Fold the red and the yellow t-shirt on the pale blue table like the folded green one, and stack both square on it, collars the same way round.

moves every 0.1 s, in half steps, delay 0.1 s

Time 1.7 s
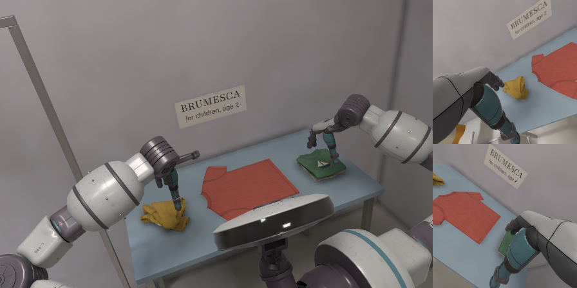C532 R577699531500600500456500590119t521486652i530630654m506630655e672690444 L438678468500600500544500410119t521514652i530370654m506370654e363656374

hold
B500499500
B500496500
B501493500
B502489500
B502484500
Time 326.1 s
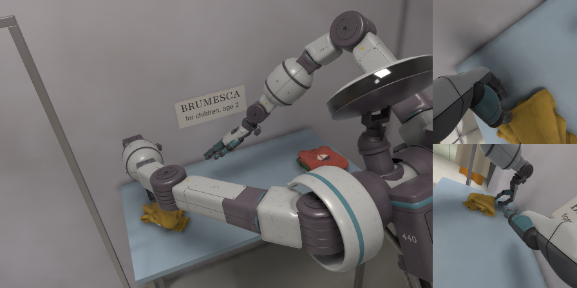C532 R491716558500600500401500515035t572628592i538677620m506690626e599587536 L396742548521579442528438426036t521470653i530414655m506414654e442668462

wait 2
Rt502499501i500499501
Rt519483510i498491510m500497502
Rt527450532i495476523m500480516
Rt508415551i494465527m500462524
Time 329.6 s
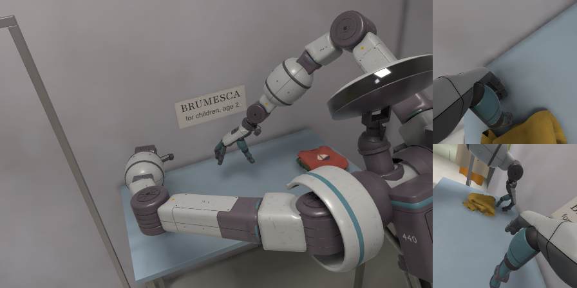C532 R491717558500600500401500515119t521486652i530627655m506630655e599587536 L402748557508597475534474409044t521474653i530410655m506410654e430670437

L513500465
L518502458
L518502458
L516500461
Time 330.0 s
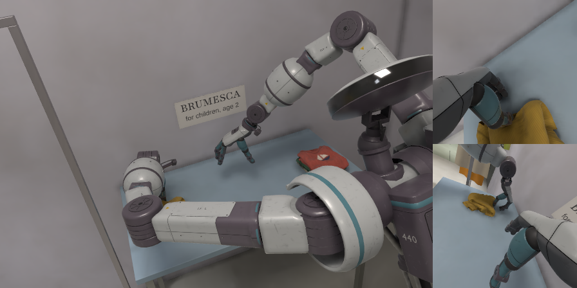C532 R491716558500600500401500515119t521486652i530627655m506630655e599587536 L405748550507597477534476409044t521474653i530410655m506410654e427669427

L514500467
L511500474
L509500480
L506500487
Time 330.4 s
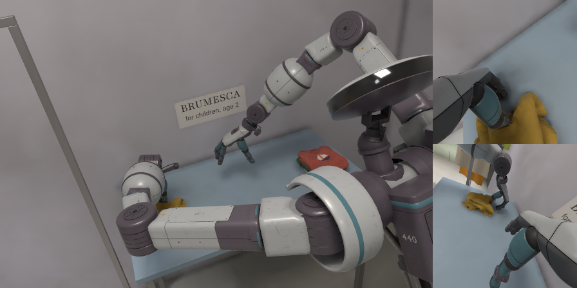C532 R491717558500600500401500515119t521486652i530627655m506630655e599587536 L407748544507597477534476409044t521474653i530410655m506410654e425669420

hold
hold
hold
hold
hold
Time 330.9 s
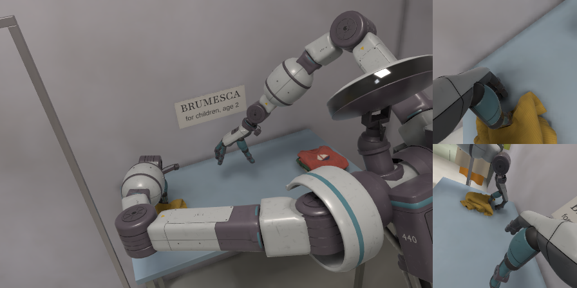C532 R491717558500600500401500515119t521486652i530627654m506630655e599587536 L408748543507597477534476409044t521474653i530410655m506410654e425669420

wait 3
L495498508499500498500
L491496515495500496500e506494527
L486494526491500497500e511492550
L483494532486500497500
L479494530481498493500
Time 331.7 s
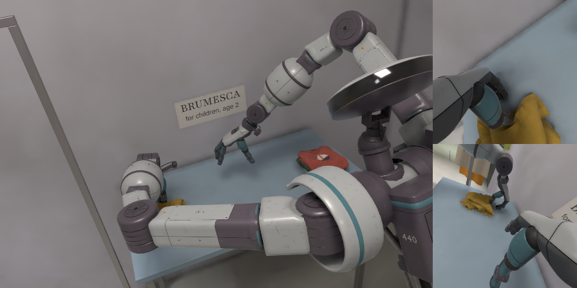C532 R491716558500600500401500515119t521486652i530627654m506630655e599586536 L406747547510596473533471410044t521474653i530410655m506410654e427668428

L479490526478498492500
L478486521476500492500
L479486516473500491500
L480486510474500493500
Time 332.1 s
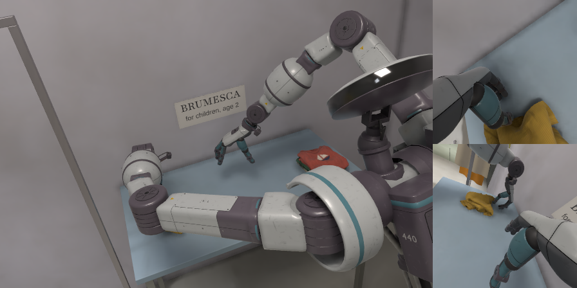C532 R491717558500600500401500515119t521486652i530627654m506630655e599587536 L401745551516590458531456416044t521474653i530410655m506410654e433668446

L482488505477500494500
L487490501483500496500
L492494498489500498500
L496496498
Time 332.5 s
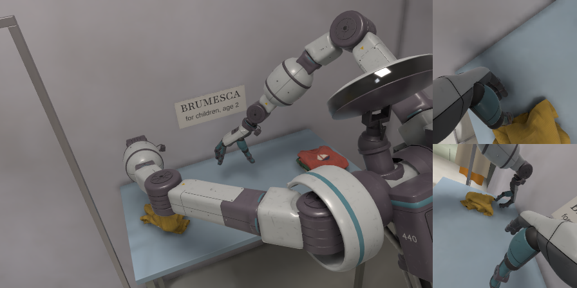C532 R491717558500600500401500515119t521486652i530627654m506630655e599587536 L399743551520582446529443423044t521474653i530410655m506410654e440667459

L497498499497502499500
hold
hold
L499488498501500502500
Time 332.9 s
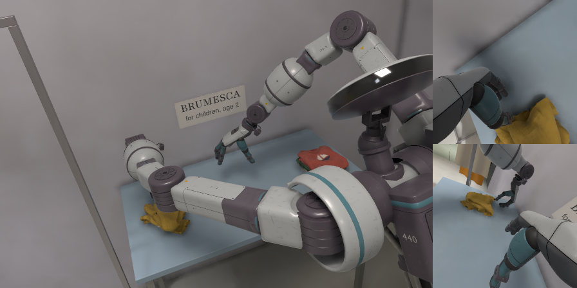C532 R491716558500600500401500515119t521486652i530627654m506630655e599587536 L398742551520581445528441424044t521474653i530410655m506410654e441667460

L495474496507502503500
L491450494512504504500
L488434489515504505500e463464443
L484418489518506505500
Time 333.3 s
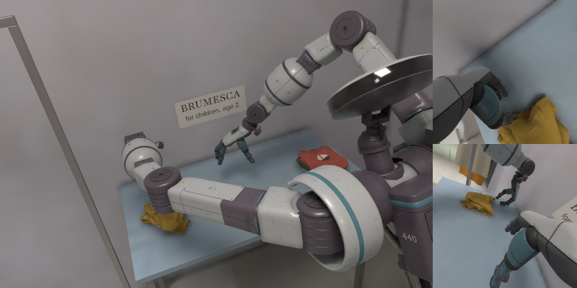C532 R491717558500600500401500515119t521486652i530627654m506630655e599587536 L397736550517584449528446421044t521474653i530410655m506410654e436663452

L481412486519508504500
L479408485522508505500
L477410479525508505500
L478412469528508506500e467472405
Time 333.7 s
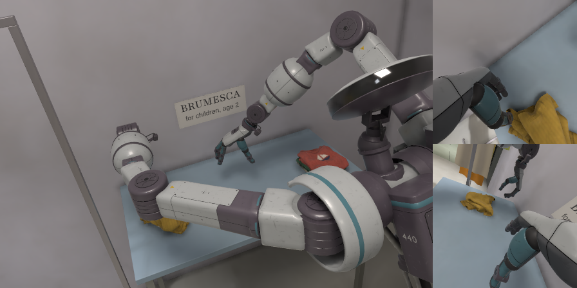C532 R491717558500600500401500515119t521486652i530627654m506630655e599587536 L393718548511591460526459412044t521474653i530410655m506410654e429656438

L480416458529508508500e468474395
L484424453528508506500e473480396
L486434457524508504500
L490454466518506502500
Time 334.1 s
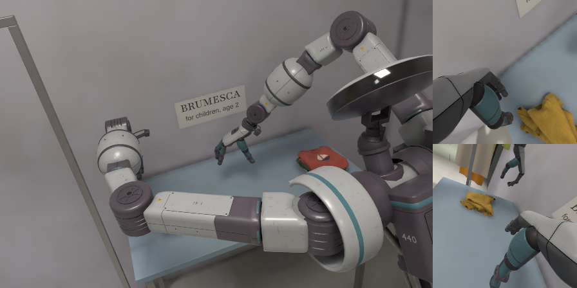C532 R491716558500600500401500515119t521486652i530627654m506630655e599587536 L389702541504598479522478405044t521474653i530410655m506410654e423652417

L493468478513504501500
L496486491
hold
hold
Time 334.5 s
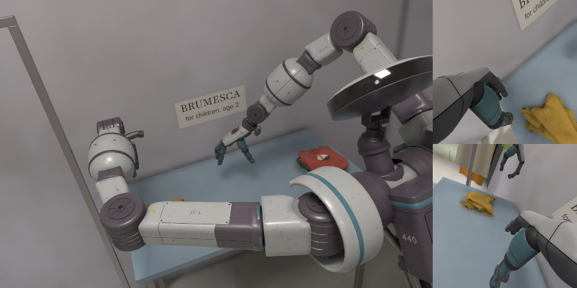C532 R491716558500600500401500515119t521486651i530627654m506630655e599587536 L387696537502599486520486403044t521474653i530410655m506410654e422652411

L500500500
hold
R493498497499500503500
R479498490499498506500
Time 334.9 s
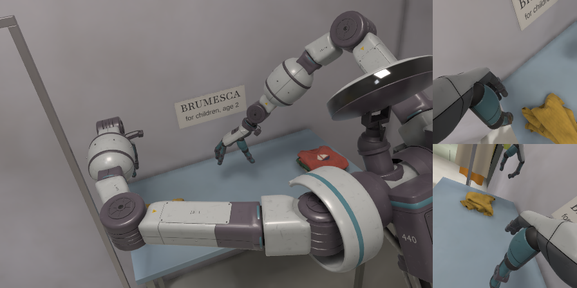C532 R490716558500600500401500515119t521486651i530628654m506630655e599587536 L387696537502599486520486403044t521474653i530410655m506410654e422652411

R456496481499498513500
R433494470499496520500
R411490462499496527500
R395482459497498533500
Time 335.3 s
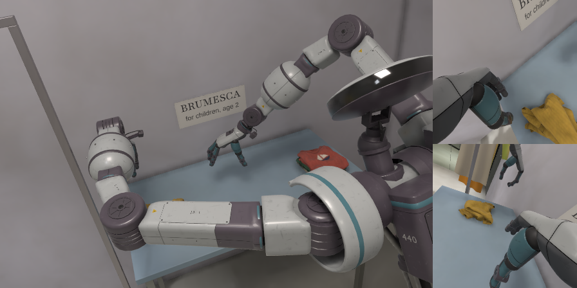C532 R477715552487599499402488513119t521486651i530628654m506630655e597592538 L387696537502599486520486403044t521474653i530410655m506410654e422652411

R382474455498502537500e470552520
R375468454500506540500e468560521
R374462460501514542500e468572523
R380460468501520542500e470580524
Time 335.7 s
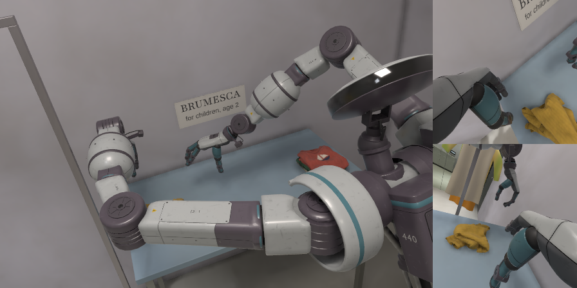C532 R451708543462593499409463517119t521486652i530628654m506630655e590603541 L387696537502599486520486403044t521474653i530410655m506410654e423651411

R387458480501526538500e469586522
R402464492499534532500e469596522
R422474505496540524500e474602522
R444490513495544515500e472600516
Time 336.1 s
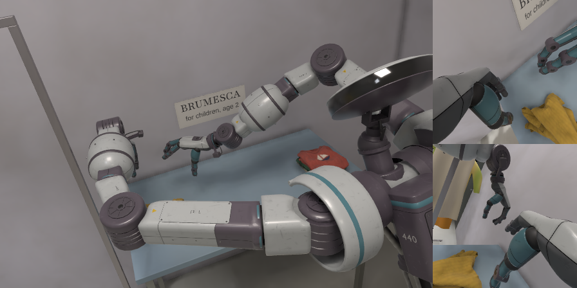C532 R430700541444583509424445536119t521486652i530628654m506630655e583620545 L387696537502599486520486403044t521474653i530410655m506410654e423651411

R463506517492546503500e472604511
R482524516490546492500e473600506
R501542513485542481500e476602504
R514550507483538473500e480590499
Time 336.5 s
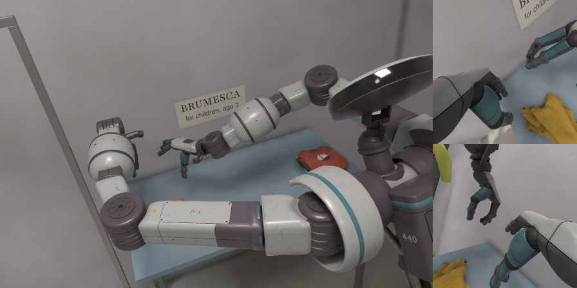C532 R426704544452586519437452561119t521486652i530628654m506630655e578639546 L387696537502599486520486403044t521474653i530410655m506410654e423651411

R529558500480532465500e480582494
R537556498479526464500e484572494
R543550496479520464500e486560493
R544544495482516464500e487550492
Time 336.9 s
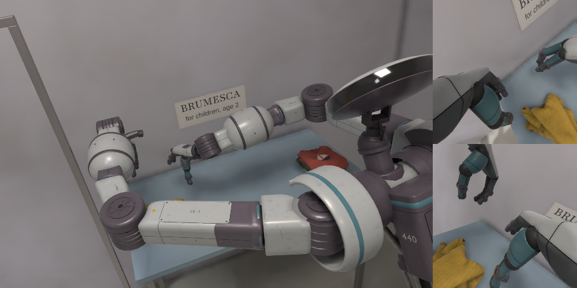C532 R434716544478597512441477578119t521486652i530628654m506630655e574655545 L387696537502599486520486403044t521474653i530410655m506410654e422652411

R541532493482510469500e490538492
R534528494484506472500e493534493
R527518494487504480500e495522496
R516512495491502487500e495512496
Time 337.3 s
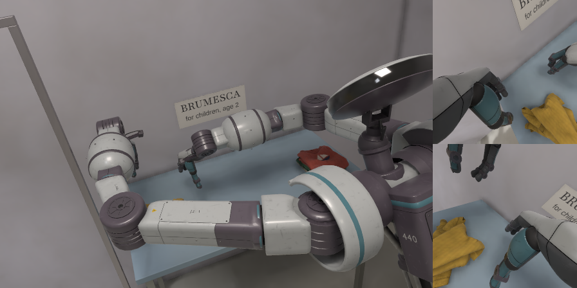C532 R442721542497600501443497582119t521486652i530628654m506630655e573661544 L387696537502599486520486403044t521474653i530410655m506410654e423651411

R508504497
hold
hold
hold
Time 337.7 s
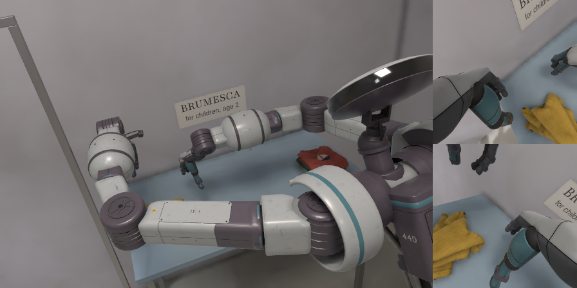C532 R443722542500600500443500582119t521486652i530628654m506630655e573662544 L387696537502599486520486403044t521474653i530410655m506410654e423651411

Rt500504502i499500500
R497502499t500507502i500497501m500496500
R494504499500502500500t500510502i500493501m500493500
R491506497t500511501i500490500m500490500
R487508494500504500500t500509500i500491499m500489500
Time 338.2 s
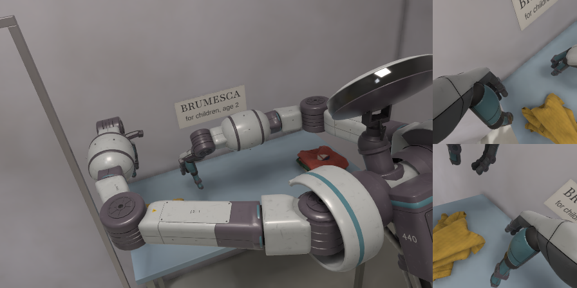C532 R442722541500600500444500583109t521494653i530622656m506625655e572662543 L387696537502599486520486403044t521474653i530410655m506410654e423651411

R484512494i500492499m500489500
R482514495500504500500i500492500m500489500
R482516495500504500500t500488498i500490500m500489500
R482516495500504500500t500488499i500489500m500489500
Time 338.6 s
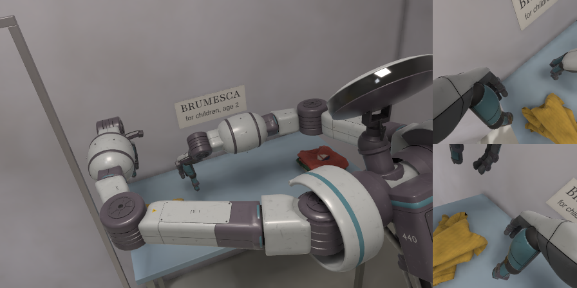C532 R439725540500600500446500584089t521502654i530611655m506611655e568664540 L387696537502599486520486403044t521474653i530410655m506410654e423651411

R484516494500504500500i500489500m500489500
R485514495i500489500m500489500
R487516494501504502500i500489500m500489500
R487518494501504502500i500489500m500489500
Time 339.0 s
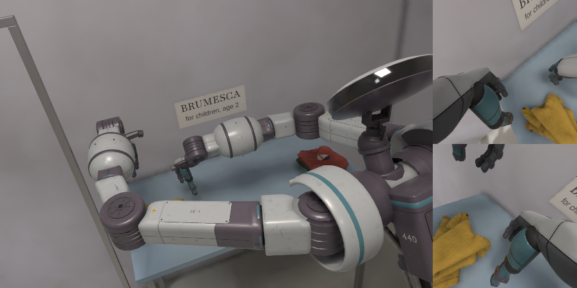C532 R436728539500600499448501586086t521491653i530597655m506597655e565666537 L387696537502599486520486403044t521474653i530410655m506410654e423651411

R488518493502504499500t500510502i500497500m500499500
R490518495t500502500i500499500m499499500
R490518495500502500500t500504500i500498500m499497500
R491520497t500504499m500495500e490504492
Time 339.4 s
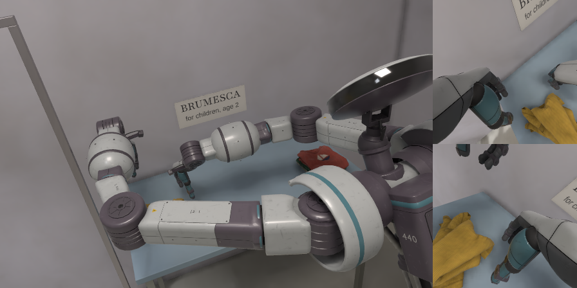C532 R434731538500600500450500587076t521496654i530591655m506592655e562668535 L387696537502599486520486403044t521474653i530410655m506410654e423651411

R490520495500502500500t500508500
R491520497t500510500
R492520495500502500500t500511500 L500500500
R494518499501502502500t500511500
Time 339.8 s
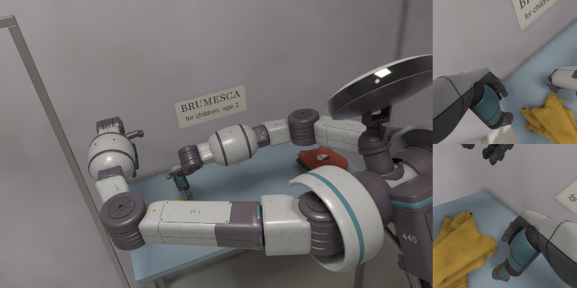C532 R432735537500600500451500587063t521504654i529588655m506588655e559670533 L387696537502599486520486403044t521474653i530410655m506410654e423651411

R496514498t500511500
R497510499500502500500t500511500
Rt500511500
Rt500512500
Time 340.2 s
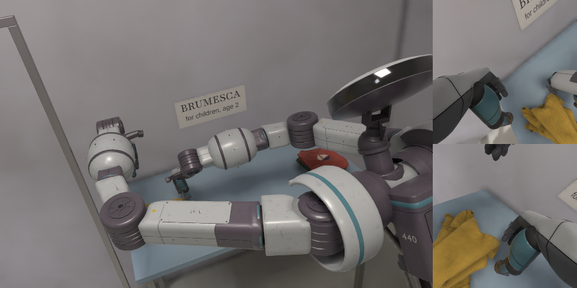C532 R431738537500600500453500588050t521517654i529588655m506588655e558671532 L388696537502599486520486403044t521474653i530410655m506410654e423652411

Rt500509499i500495499m500497499
Rt501519496i500487497m500493498
R500502500t500501500i500501500m500501500
R499508498t500499501
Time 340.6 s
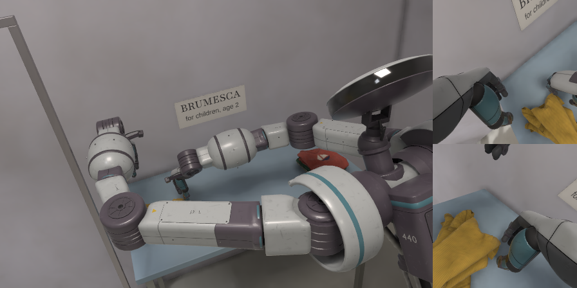C532 R431738537500600500453500588028t522533652i529580653m506583653e558671532 L387696537502599486520486403044t521474653i530410655m506410654e423652411

R496518498e497524492
R496532498e500544488
R494544499t500499500
R494550499
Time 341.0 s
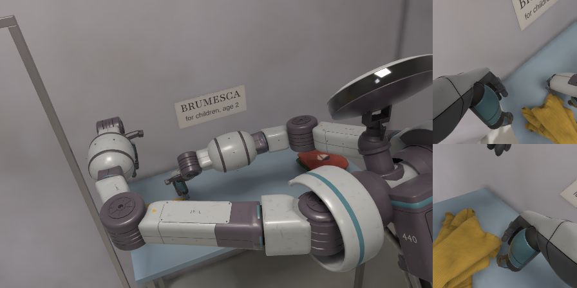C532 R430743536500600500453500588039t522529653i530588654m506588654e558678530 L387696537502599486520486403044t521474653i530410655m506410654e423651411

R494548499
R496538498
R497526499
R499514498
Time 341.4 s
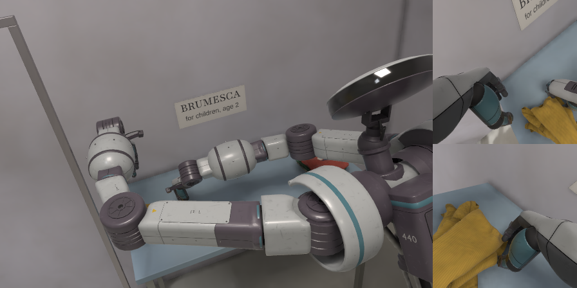C532 R429751536500600500453500588039t521528653i529587654m506588654e557682527 L387696537502599486520486403044t521474653i530410655m506410654e423651411

hold
hold
Ri501500501
R500506500
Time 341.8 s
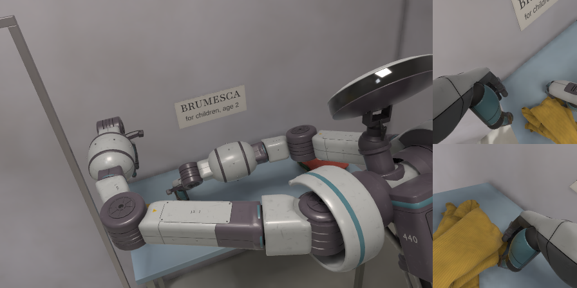C532 R429751536499600501453499588039t521528653i530587655m506588654e557682527 L388696537502599486520486403044t521474653i530410655m506410654e423651411

hold
Ri501501500
hold
hold
hold
Ri500502501
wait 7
Ri501502500
hold
hold
Ri500502500
Rt500504500i500498500m500497500
R498506501t500505500i500496500m500495500
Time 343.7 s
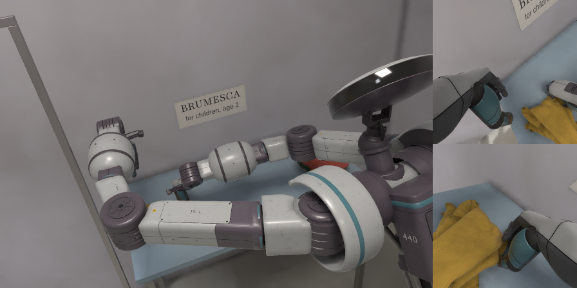C532 R429751536499600501453499588038t521529653i530587654m506588655e557682527 L388696537502599486520486403044t521474653i530410655m506410654e423651411

R498506504t500505500
R498506504t500505500i500496500m500495500
R497506502t500504500i500496500m500495500
R497506502t500504500m500495500
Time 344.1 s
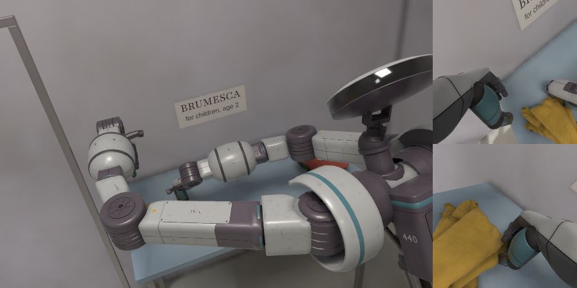C532 R428751537499600501453499588027t522535653i530583654m506581655e557682527 L388696537502599486520486403044t521474653i530410655m506410654e423651411

R497506502t500504500i500496500m500495500
R498506504t500504500m500495500
R498506504t500504500i500497501m500495500
R498506504t499504500i500497501m500495500
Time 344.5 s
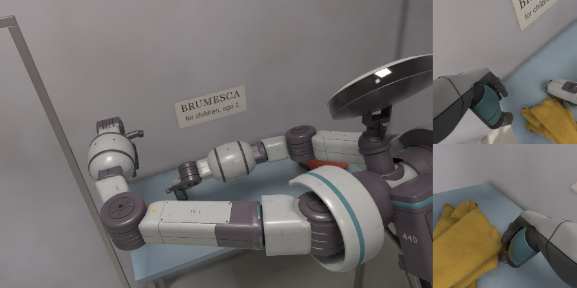C532 R428751538499600500453499588017t522540653i530579654m506575655e556682527 L388696537502599486520486403044t521474653i530410655m506410654e423651411

R498506504t499504500i500496501m500495500
R498508504t500505500i500495500m500495500
R498508504t500505500i500494500m500495500
R498508504t500505500i500494500m500495500
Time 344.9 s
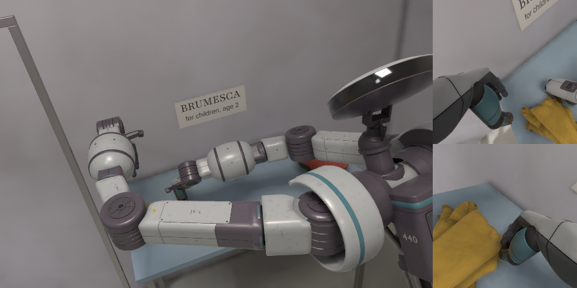C532 R427751539499600500453499588006t522545653i530574655m506569655e556682526 L388696537502599486520486403044t521474653i530410655m506410654e423651411

Rt500505500i500494500m500495500
R499508503t500505500i500494500m500495500
R498508504t500505500i500493500m500494500
R499508506t500505500i500493500
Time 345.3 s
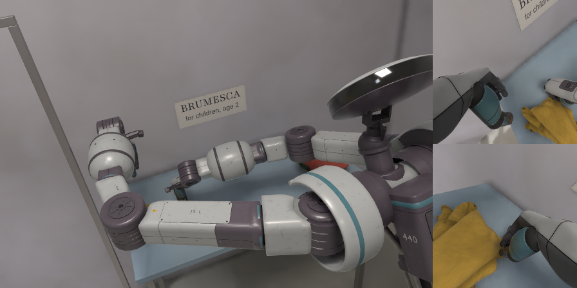C532 R427751539499600500453499588000t522550654i529567656m506563655e556682526 L388696537502599486520486403044t521474653i530410655m506410654e423651411

R499508503t500505500i500494499m500499500
Rt501515495i500490496m500495497
Rt503528489i499482492m501491495
Rt504537483i499476489m501488493
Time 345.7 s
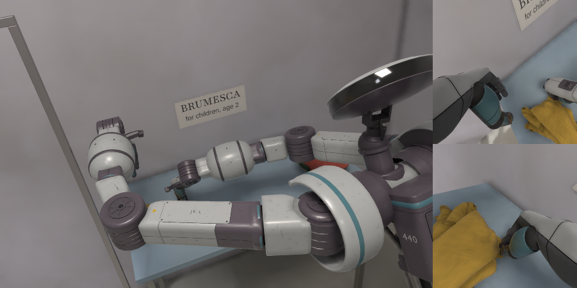C532 R427752540500600500453500588000t520551654i529562655m506560654e556682526 L388696537502599486520486403044t521474653i530410655m506410654e423651411

Rm501490494
hold
hold
R504506502
R510506505
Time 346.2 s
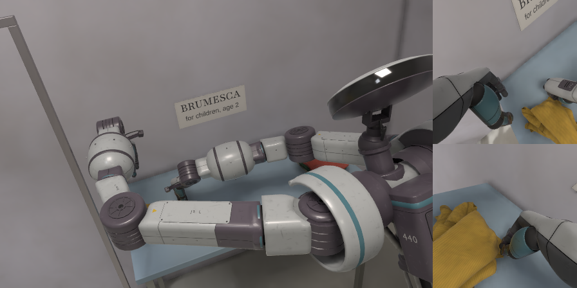C532 R427752540500600500453500588000t520552654i529563655m507559654e556682526 L388696537502599486520486403044t521474653i530410655m506410654e423651411

R518506510e515496516
R526506514
R531506518i499477489
R535506518
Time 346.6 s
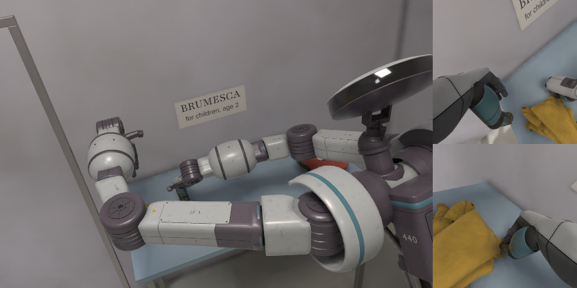C532 R430752541499600500453499588000t520552654i529563655m507559654e560682530 L387696537502599486520486403044t521474653i530410655m506410654e423651411

R536506519
R536506519
R536506519e532498527
R536506519e533496526
